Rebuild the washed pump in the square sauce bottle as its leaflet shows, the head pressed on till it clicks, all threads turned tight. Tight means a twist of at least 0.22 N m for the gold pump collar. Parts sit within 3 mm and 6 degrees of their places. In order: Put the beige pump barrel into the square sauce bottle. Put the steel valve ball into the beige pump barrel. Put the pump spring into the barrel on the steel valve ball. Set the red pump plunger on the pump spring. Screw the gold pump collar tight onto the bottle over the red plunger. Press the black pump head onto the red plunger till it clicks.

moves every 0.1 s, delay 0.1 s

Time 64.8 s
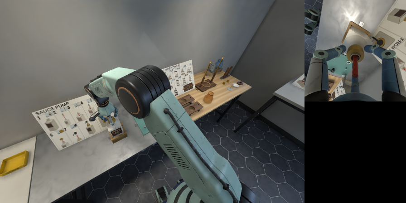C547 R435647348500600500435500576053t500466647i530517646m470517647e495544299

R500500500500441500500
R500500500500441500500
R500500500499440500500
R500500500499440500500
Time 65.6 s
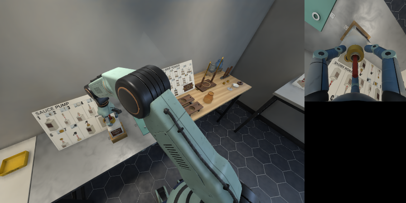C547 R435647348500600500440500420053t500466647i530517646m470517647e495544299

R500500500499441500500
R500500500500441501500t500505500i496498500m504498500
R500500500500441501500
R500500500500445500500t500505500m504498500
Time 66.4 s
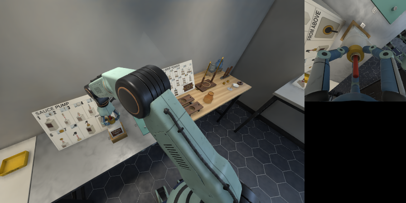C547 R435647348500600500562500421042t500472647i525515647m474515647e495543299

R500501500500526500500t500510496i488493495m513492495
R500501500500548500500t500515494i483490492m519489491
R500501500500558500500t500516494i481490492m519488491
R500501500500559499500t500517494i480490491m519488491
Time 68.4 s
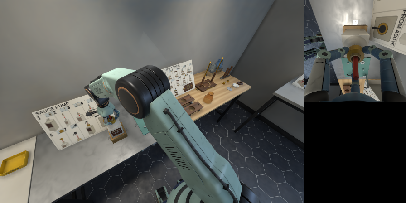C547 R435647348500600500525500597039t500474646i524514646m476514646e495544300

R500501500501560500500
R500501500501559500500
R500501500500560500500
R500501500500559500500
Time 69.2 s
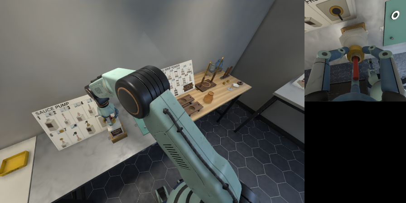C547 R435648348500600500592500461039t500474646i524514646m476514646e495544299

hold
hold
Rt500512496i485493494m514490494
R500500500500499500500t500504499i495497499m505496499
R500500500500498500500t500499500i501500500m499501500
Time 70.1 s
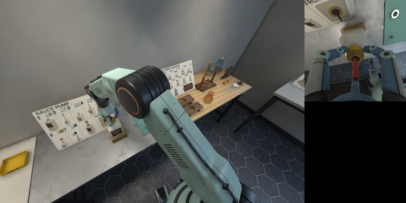C547 R435648348500600500600500494049t500468646i528517646m471517647e495544299

R500499500499441500500m498501500
R500500500499440501500t500499500
R500501500499440501500
R500500500500441500500
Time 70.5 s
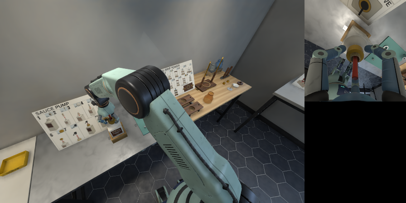C547 R435647348500600500567500574053t500465646i530517646m470518647e495544299

R500500500500441500500
R500500500499441500500
R500500500499441500500
R500500500500440501500
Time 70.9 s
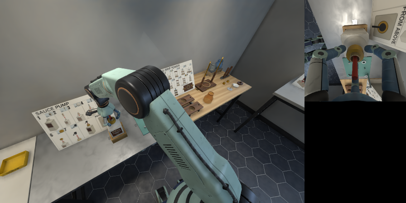C547 R435647348500600500485500599053t500465646i530517646m470518647e495544299

R500500500500440501500
R500500500500441500500
R500500500499441500500
R500500500499440500500
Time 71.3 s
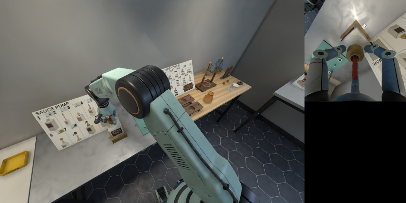C547 R435647348500600500413500550054t500465646i530517646m470518647e495544299

R500500500500441500500
R500500500500440500500
R500500500500441500500
R500500500500441500500
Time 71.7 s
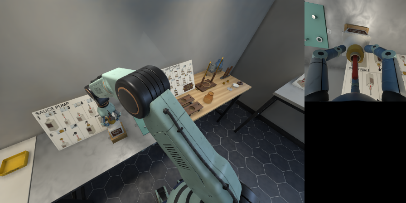C547 R435647348500600500407500464054t500465646i530517646m470518647e495544299

R500500500500440500500
R500500500499440500500
R500500500499441500500
R500500500500441500500
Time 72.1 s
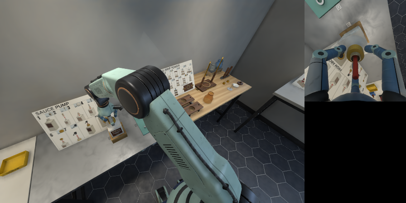C547 R435647348500600500470500405054t500465646i530517646m470518647e495544299

R500500500500440501500t500505500i497498500m504497500
R500500500500441501500
R500500500500444500500t500505500i497498500m504498500
R500500500500466500500t500505500i497498500m504498500
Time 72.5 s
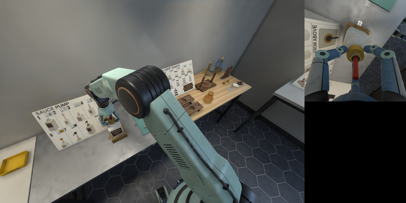C547 R435647348500600500553500415045t500470646i527516646m473515647e495544299

Rt500505500i497498500m504498500
Rt500499500i497498500m504498500
R500500500500505500500t500503499i497498499m504498498
R500500500500526500500t500509496i490494496m512493495
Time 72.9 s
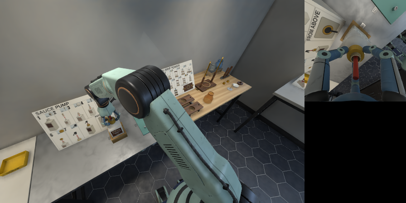C547 R435647348500600500559500420042t500471647i526515646m475515647e495544299

R500501500500548500500t500516494i482490492m518489491
R500501500500558500500t500517493i480490491m519488491
R500501500500559499500
R500501500500560499500m518488491
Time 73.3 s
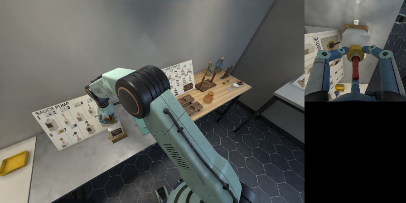C547 R435648348500600500485500401039t500473646i525514646m477514646e495544299

R500501500500560500500
R500501500501560500500m518487491
R500501500500559499500
R500501500500560500500
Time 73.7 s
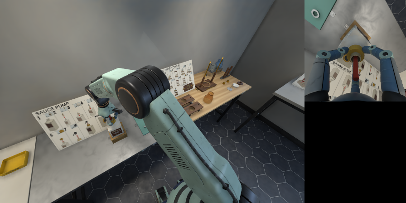C547 R435648348500600500413500450039t500473646i525514646m477514646e495544300

R500501500500560500500
R500501500500559500500
R499501500500560499500
R499500500501560499500
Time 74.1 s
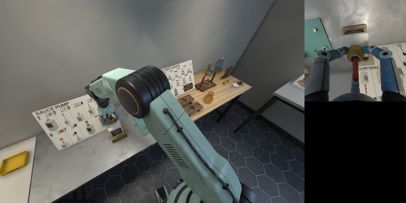C547 R435648348500600500407500536039t500473646i525514646m477514646e495544300

R499501500501560500500
R500501500500560500500
R500501500500560500500
R500501500501559500500
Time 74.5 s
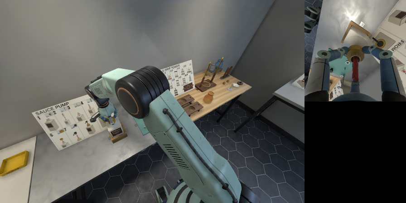C547 R435648348500600500470500595039t500473646i524514645m476514646e495544300

R500501500501559500500
R500501500500560500500
R500500501500560500500
R500500501500560500500
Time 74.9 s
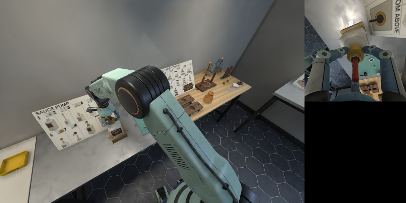C547 R435648348500600500555500584039t500473646i524514645m476514646e495544300

R500501500500560499500
R500501500500559499500m517487492
R500501500501560500500
R500501500501559500500
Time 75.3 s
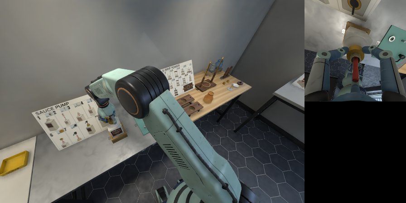C547 R435648348500600500600500509039t500473646i524514645m476514646e495544300

R500501500500555499500
R500500500500535499500
hold
R500500500500502500500
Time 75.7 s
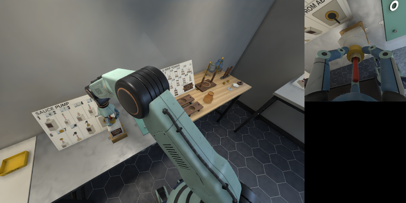C547 R435648348500600500590500457039t500473646i524514645m476513646e495544300

hold
Rt500512496i486493495m514490494
Rt500504499i495497499m505496499
R500500500500499500500t500499500i501500500m499500500
R500500500500498500500t500497500i503501500m497501500
R500500500500495500500t500496500i504502500m496502500
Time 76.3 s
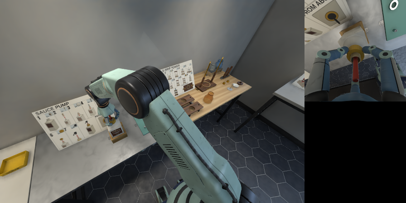C547 R435648348500600500591500458042t500472646i525515646m474514647e495545300

R500499500500476500500
R500499500500455500500t500497500i501501500m498502500
R500500500500444500500t500498500i501501500
R500500500500442501500t500498500i501501500m499501500
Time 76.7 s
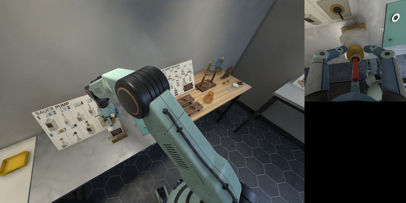C547 R435648348500600500600500502049t500468646i528516646m471516647e495544299

R500500500499443501500m499501500
R500500500499443500500t500499500
R500500500500443500500
R500500500500443500500t500499500i501500500
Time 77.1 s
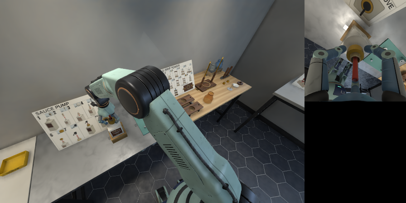C547 R435648348500600500563500577052t500466646i529517646m470517647e495544299

R500500500499443500500
R500500500499443500500
R500500500500443501500
R500500500500443501500t500504500i496498500m504497500
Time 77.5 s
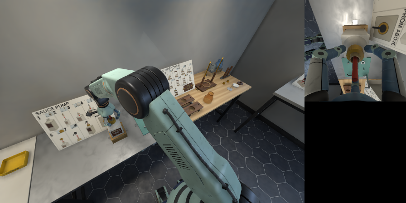C547 R435648348500600500483500599053t500465646i530517646m470517647e495544299

R500500500500443500500
R500500500500447500500t500504500m504498500
R500500500499467500500t500504500i497498500m505498500
Rt500504500i497498500m505498500
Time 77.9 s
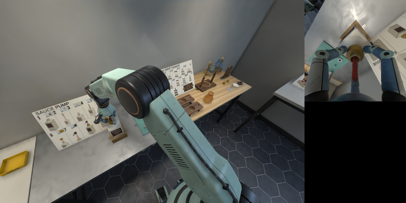C547 R435648348499600500418499557045t500469646i526515646m474515647e495544300

Rt500504500i497498500m502499500
R500500500501505500500t500502499m504498498
R500501500501523500500t500507497i490495496m511494495
R500501500500542499500t500513495i484491493m517489492
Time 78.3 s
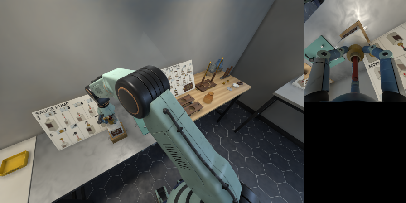C547 R435648348500600500420499560041t500471647i526514647m476515647e495544299

R500501500500551499500t500514495i482491492m518489492
R500501500500553500500m517489492
R500501500500552500500
R500501500501552500500
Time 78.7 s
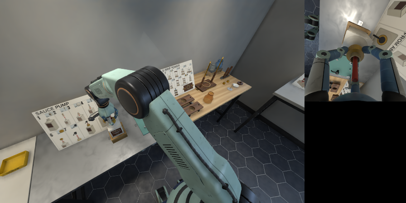C547 R435648348500600500483500599039t500472646i524513646m477514646e495545300

R500501500501552500500
R500501500500553500500
R500501500500553500500
R499501500501553499500
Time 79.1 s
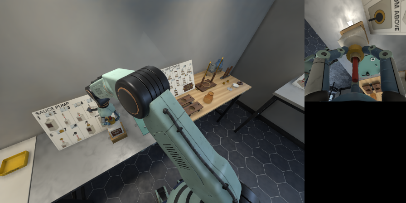C547 R435648348500600500558500581039t500472646i524513646m477514646e495544300

R499501500501552499500
R500501500500550500500
R500501501500532500500i481495493m514485492
Ri479499493m511481493
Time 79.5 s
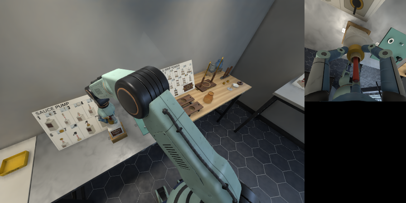C547 R435649348500600500597500523039t500472646i527507645m481520646e495545300

Ri478504493m510478492
R500500500500501500500i478505494m509477492
Rt500510496i484500495m510484494
R500501499500498500500t500503499i495501499m503494499
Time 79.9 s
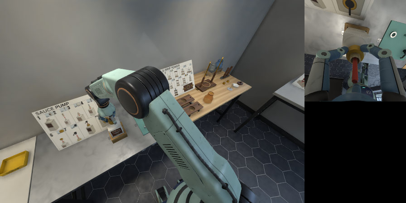C547 R435649348500600500598500520039t500472646i526507645m480520646e494545300

R500501499500494500500t500499500i501500500m500501500
Rt500497500i503501500m498502500
R500501500500499500500t500495500i504502500m496502500
Rt500493500i505507501m491501500
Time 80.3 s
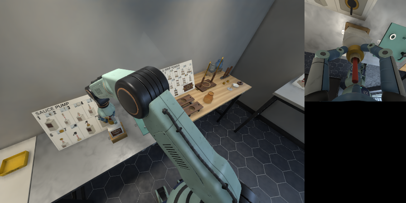C547 R435649348500600500597500525045t500469646i529508645m478522646e494545300

Ri504509501m491498500
Rt500497500i501508501m494497500
hold
R500497500500499500500
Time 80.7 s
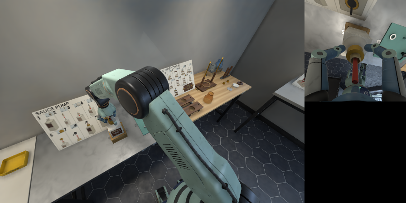C547 R435649348500600500597500525056t500464646i532517646m470519646e494545300

R500487500500493500500m499499500
R500475500500486500500i500501500
R500461500500476500500
R501451500501467500500t500504500i497499500m503498500
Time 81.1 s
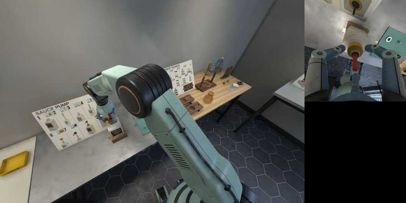C547 R435639348500600500589500545056t500464646i531518646m469518646e497541298

R504456502505460498500t500503500i495497499m504497499
R510469504511456494500t500503500i497498500m503498500
R518482506519458488500t500504499i494497499m506497499
R524491509525462483500t500499501i501500501m499501501
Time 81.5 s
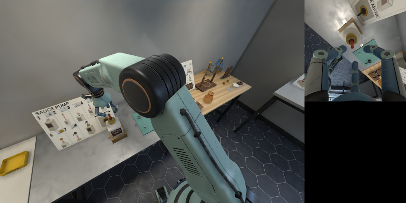C547 R440624350505598518546482587047t500468646i527516646m473516646e502531290

R529498511526464478500t500505499i494497498m506497498
R535503514524466473500t500499501i502501501m498501501
R541509519517467469500
R546514522509468467500
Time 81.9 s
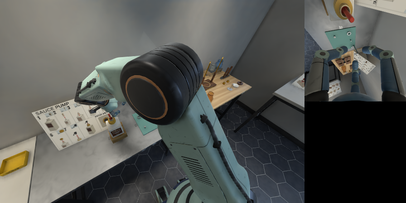C547 R455625357520581555485447584045t500469646i526515646m474515646e505526285

R549518523498471468500
R550522523490475470500
R550526524486477474500
R549529523482477477500
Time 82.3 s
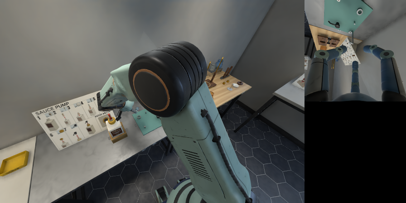C547 R477634367531576557434474570048t500468647i528516647m472516647e508528291

R547531522478477484500
R545533521473478490500
R542535520471479497500
R537536518472480503500
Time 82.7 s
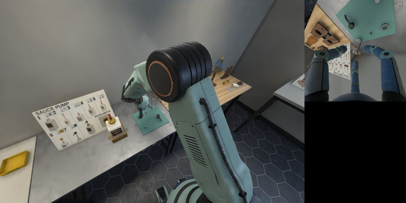C547 R496648376528589536412508547048t500468647i528516647m472516647e515532303

R533538517474479508500
R530541516476479512500
R526545514480481513500
R520547511485483511500
